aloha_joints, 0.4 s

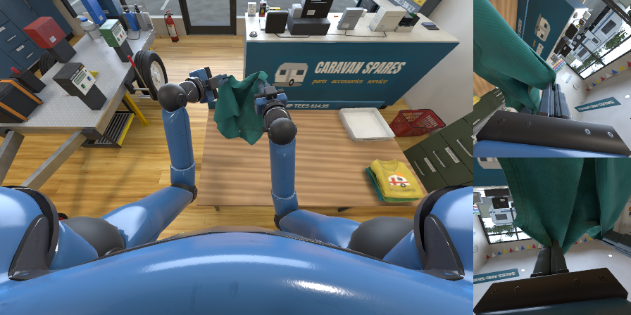R joints -17 12 136 -9 -61 -2, 599 -93 514, 99 15 -5, -16 98 -11, 6. L joints -7 26 126 27 -81 -73, 626 49 520, 79 -55 -27, 48 28 83, 4. Torso joints 761. Base. Head 0 60. Camera 97 0 870, 50 0 -87, 0 -100 0
[-0.117, 0.457, 2.205, 0.480, -1.419, -1.269, 0.04, -0.291, 0.207, 2.371, -0.159, -1.066, -0.027, 0.07, 0.761, 0.000, 0.000, 0.000, -0.001, 1.047]

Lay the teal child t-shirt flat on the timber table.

[-0.060, 0.433, 2.177, 0.591, -1.409, -1.346, 0.03, -0.211, 0.279, 2.406, 0.025, -1.222, -0.087, 0.04, 0.761, 0.000, 0.000, 0.000, 0.001, 1.047]
